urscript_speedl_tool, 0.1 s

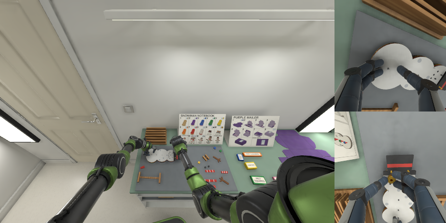R 66 908 505, 0 100 0, 3 0 -100, 9, tips 0 -13 145, 12 12 146, -12 13 146. L -141 941 494, 20 98 5, 95 -21 23, 28, tips 0 23 145, 12 -22 147, -12 -22 147. Base. Camera 1849, 0 68 73, 100 0 0

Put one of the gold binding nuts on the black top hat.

speedl(in_tool([0.006, -0.002, 0.059, 0.00, 0.00, 0.00]), a=5) # right
rq_move(255) # right
set_thumb([0.000, 0.000, 0.000]) # right
set_index([0.000, 0.000, 0.000]) # right
set_middle([0.000, 0.000, 0.000]) # right
speedl(in_tool([0.000, 0.000, 0.000, 0.00, 0.00, 0.00]), a=5) # left
rq_move(192) # left
set_thumb([0.000, 0.000, 0.000]) # left
set_index([0.000, 0.000, 0.000]) # left
set_middle([0.000, 0.000, 0.000]) # left
set_base([0.000, 0.000, 0.00])
